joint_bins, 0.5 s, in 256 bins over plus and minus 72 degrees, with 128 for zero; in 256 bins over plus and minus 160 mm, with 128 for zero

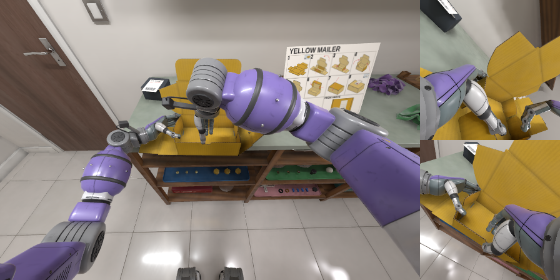R joints 94 19 -70 108 49 -102 75, 470 23 966, -22 0 -98, 98 3 -22, 29, tips 15 25 124, 21 69 125, 4 69 125, -13 69 121. L joints 43 20 -4 80 99 -59 16, 561 109 928, -7 -100 -5, -99 6 12, 96, tips 16 18 120, 21 -112 121, 4 -112 122, -13 -113 118. Torso joints 437. Base. Head 0 50. Camera 161 0 1315, 64 0 -77, 0 -100 0

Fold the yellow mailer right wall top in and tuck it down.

130 154 140 153 138 135 106 116 128 122 128 128 134 128 128 134 128 128 135 128 128 128 128 128 128 128 128 255 128 128 128 128 128 128 128 128 128 129 128 128 128 128 128 128 128 128
